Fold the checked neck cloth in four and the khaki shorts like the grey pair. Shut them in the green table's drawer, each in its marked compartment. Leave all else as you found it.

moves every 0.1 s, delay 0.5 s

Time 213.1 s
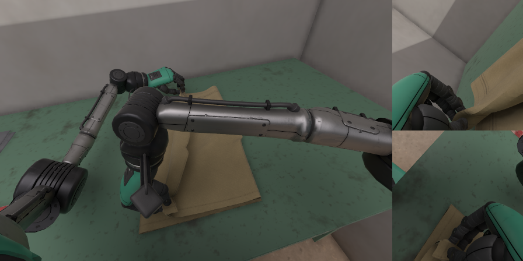C545 R477592288538592509411539476000t516542623i522557625m505557625r487551622l472553610e562542278 L478592397543580542420555478001t515459623i521444625m504444626r488449622l472447609e422579293 E518532

hold
hold
hold
hold
hold
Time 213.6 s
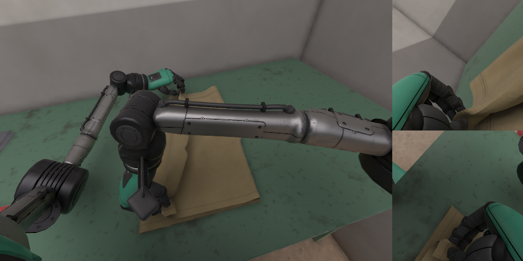C545 R476592287539592509411540476000t516542623i522557625m505557625r487551622l472553610e561542278 L477593397544580542420556478001t515459623i521444625m504444626r488449622l472447609e423580293 E518532

hold
R497503497501500499500 L499501499
R494506495 L499503498
R492507494500500499500 L498504498
R493506495500500499500 L498503499
R496504496
hold
L500500500t501490496i500507498m500505498
Lt501487495i499508497
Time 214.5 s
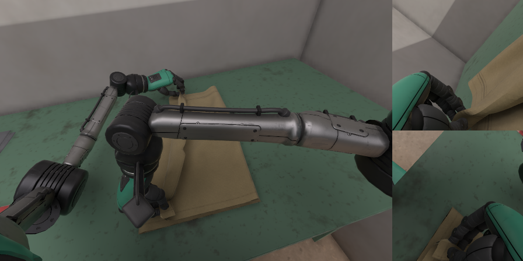C545 R475594287540591510412541476000t516542623i522557625m505557625r487551622l472553610e559542279 L477593396544580542420556478001t515459623i521444625m504444626r488449622l472447609e422580293 E518532

Lt502485494i499509497m500506497
L500499500500500501500t502484493
R500499499499500501500t501510495i499494497m500498498r500505501l499506500 L500499500500500502500t501492496i500503498m501500498r499495500l499494501
R500499499499500502500t499492500i499507499m499509499r500511500l499512501 L499498500500500503500t500509501i500491500m501490500r500489500l499484501
R500499499499500504500t499479502i499515500m499512500r500522501l500520500 L499497499499500504500t500520502i500484501m501488500r500478501l499480500
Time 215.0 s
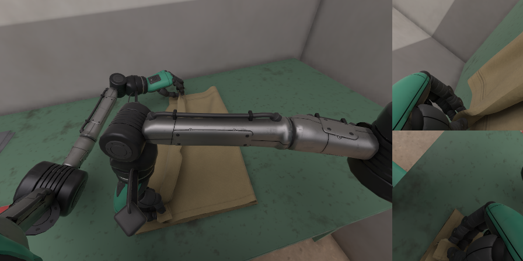C545 R474595285540591510412542477000t516542623i522557625m505557625r487551622l472553610e558543279 L477594396544580542420556478000t515459623i521444625m504444626r488449622l472447609e422580292 E518532

R500498500499500504500t499476502i499517500m500515500r501517500l500514500 L499497499499500505500t500523502i500482501m500486500r501483500l501484499
R500498501499500504500t499484502i500511501m500510501r501511499l501508499 L500498499499500504500t500515501i500490500m500490500r500489499l501491499
R500499500499500504500t500494500r500504499l501506499 L500498500499500503500t500505500r500496499
Rt500499500 L500499500499500502500
hold
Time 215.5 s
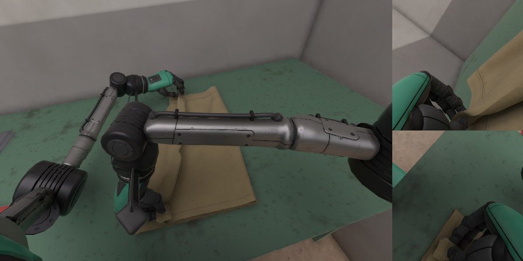C545 R473595285539592509412540476002t516542622i521558625m504559625r487556622l472559610e558543279 L476594396542581542419554478003t515460622i521442625m504441625r487444622l471440610e422580293 E518532

hold
hold
hold
hold
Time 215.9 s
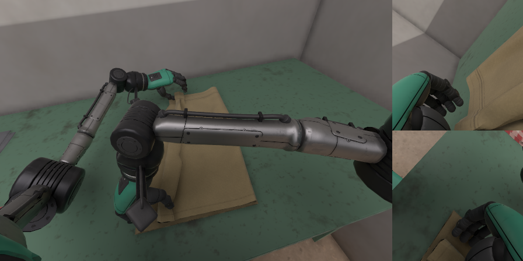C545 R473595285534594507409534476040t515519625i521574626m504574625r488574622l472574609e561545278 L476593396537584540416549477040t515481625i521426625m504426625r488426621l472424609e421578293 E518532

hold
R500497501500500502500t500495500i500505500m500505500r500505500l500505500 L500497499499500502500t500505500i500495500m500495500r500495500l500495500
R500494502499500505500t500489500i500510500m500511500r500511500l500511500 L500493497498501505500t500511500i500489500m500489500r500489500l500489500
R502491504498500508500i500510500l500507500 L501489496496501508500r500490500l501492500
R503489506498500510500 L501487494494502510500
R504489509498500511500l500502500 L501488492493502512500l500498500
R504492511497500512500l500502500 L501491490493502514500
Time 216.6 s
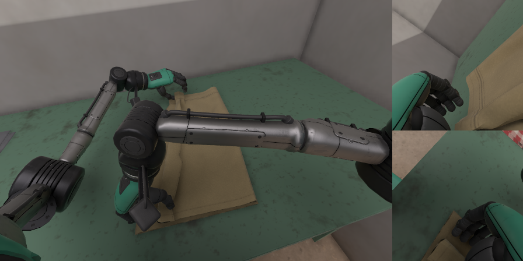C545 R473595285533594507409534476040t515519624i521575626m504575625r487575622l473577609e561545278 L476593396537584540415548477040t515481625i521426625m504426625r487425621l472423609e421578294 E518532

R505496515497502512500l500502500 L502495487493503514500
R506498519498503511500 L503497484493505513500
R508499524499504510500 L503499480493505513500
R510499528499504510500 L503499478493505513500
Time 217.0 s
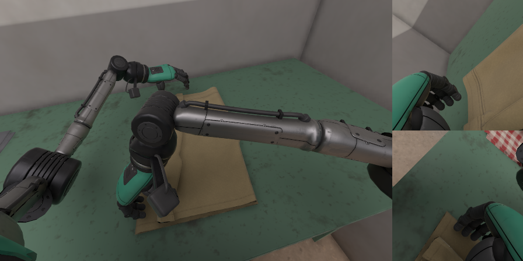C545 R473592287523597505406524475061t515509624i521585626m504585625r487585622l473585609e566547277 L476590394529589535411538476061t515491625i521415625m504415625r487415621l473414609e420574296 E518532

R510499529498504510500 L504500477493506513500
R510500529498504509500e509508495 L504499477492506513500
R510500526498505509500 L504500479492505514500e504490507
R509500522499505510500 L504500483493505513500
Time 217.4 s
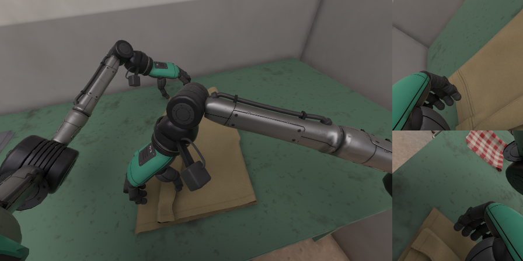C545 R475590293507600502403507477062t515508624i521585626m504585625r487586622l472588609e572552274 L476588389512596525404518477062t515492625i521415625m504415625r487414621l472412609e420569299 E518532

R506500515499504509500 L503500489494505512500
R504503508499503507500 L503503493494504510500
R501509503 L501510497
R500515501 L500518499
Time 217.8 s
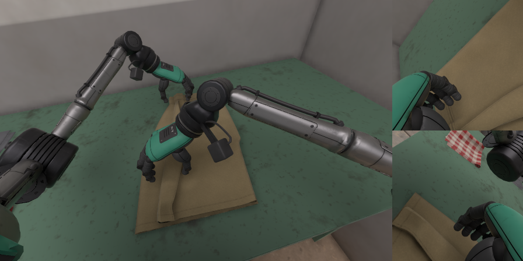C545 R478590306492600499402492483062t515508624i521585626m504585625r487586622l472588609e576557272 L477588378493599513401495485062t515492625i521415625m504415625r487414621l472412609e420565301 E518532

R500515500500500500500 L499518500
R500512499 L500514500
R500506499 L501507500
R500502499
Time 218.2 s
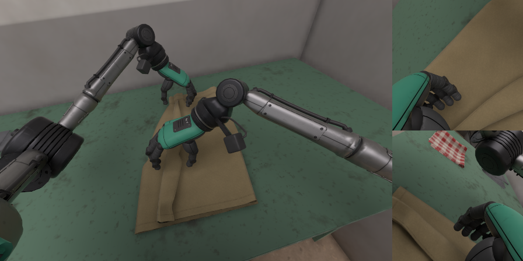C545 R480590311480598498403480489062t515508624i521585626m504585625r487586622l472588609e579561269 L477589374478597506403479492062t515492625i521415625m504415625r487414621l472412609e424562304 E518532

hold
hold
hold
R498500499 L498500499
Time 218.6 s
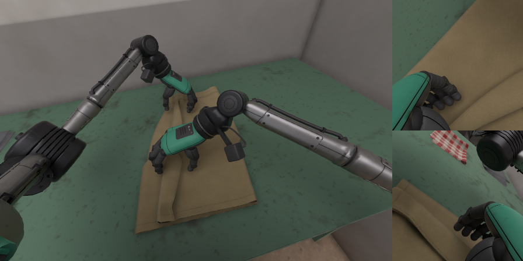C545 R480596311480598498403480489062t515508624i521585626m504585625r487586622l472588609e579564268 L477595373478597505403478492062t515492625i521415625m504415625r487414621l472412609e424564303 E518532

R495501499 L495501499
R491501499 L492501499
R487501499 L490500499
R485501498 L488500499
R484501498 L486500499
R483500498t501502500 L485500499
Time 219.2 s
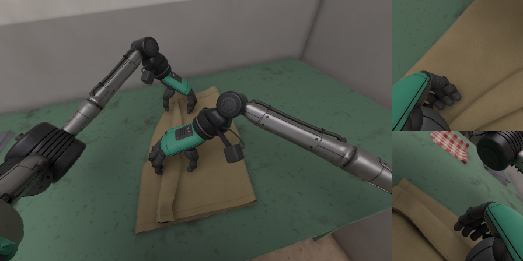C545 R480596311480598498403480489062t515508624i521585626m504585625r487586622l472588609e579564268 L477596373478597505403478492062t515492625i521415625m504415625r487414621l472412609e424564303 E518532

R483500499 L485500499
R483501499 L484500499
R484500499e489497504 L484499499
R484500499t500502500e489497504 L485499499
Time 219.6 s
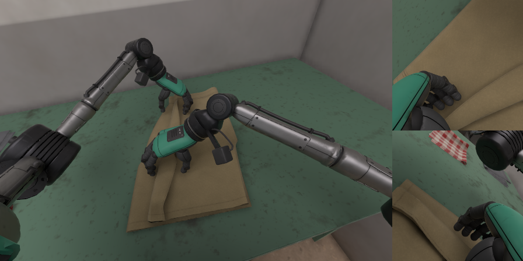C545 R475596311480598498403480489063t515507624i521585626m504585625r487586622l472588609e576564269 L473596373478597505403478492062t515492625i521415625m504415625r487414621l472412609e421564302 E518532

R483500499e488498504 L485500499
R483501498e488500503 L485500499
R483500498e488499503 L485499499
R483500499500500501500t500502501e489494504 L485499499
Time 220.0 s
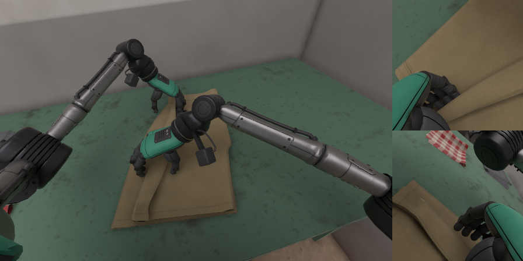C545 R468596310480598498403480489063t515508624i521585626m504585625r487586622l472588609e570564271 L466596373478597505403479492062t515492625i521415625m504415625r487414621l472412609e418564300 E518532

R483500498e490489505 L486500499
R485500499e491488505 L486500499
R487500499t500503500e492491504 L488500499
R490501499e493493504 L491500500
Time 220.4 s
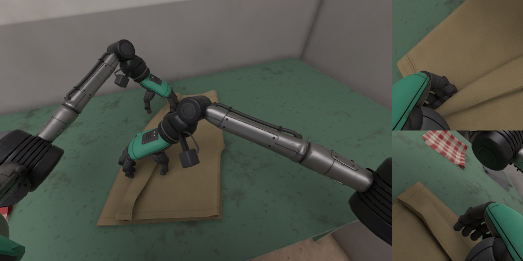C545 R461596310480598498403480489062t515508624i521585626m504585625r487586622l472588609e565563273 L460596372478597505403479492062t515492625i521415625m504415625r487414621l472412609e414564299 E518532

R492501499i500499500m500498500r500496500l500495500e496494502 L493499500
R496500500t501507500i500495500m500496500r500494500l500493500
Rt501510499i500493499m500495499r500494500
Rt501507499r500496500l500497500
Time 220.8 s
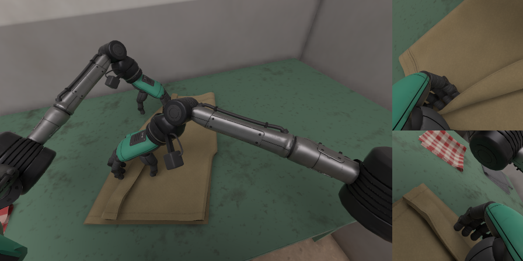C545 R455596309480598497403480489062t515508625i521585626m504585625r487586622l472588609e561559275 L455596372478597505403479492062t515492625i521415625m504415625r487414621l472412609e411564297 E518532

Rt500505500i500496500m500495500r500494500l500495500
Rt500501500i500497500m500495500r500494500l500494500
Rr500494500l500494500
Ri500498500m500497500r500495500l500496500
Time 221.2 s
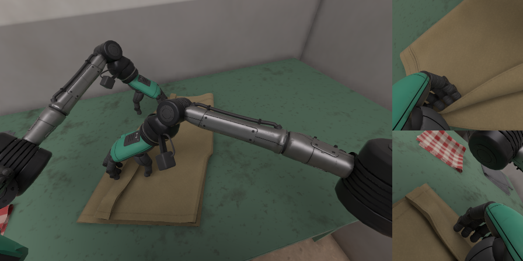C545 R452596309480598498403480489055t515512625i521582626m504582625r487581622l472582609e559556276 L452596372478597505403478492062t515492625i521415625m504415625r487414621l472412609e409563296 E518532

Rl500497500 L500500500
Rl500498500
Ri500499500m500499500r500499500l500498500
Rr500499500 L500499500500501500500
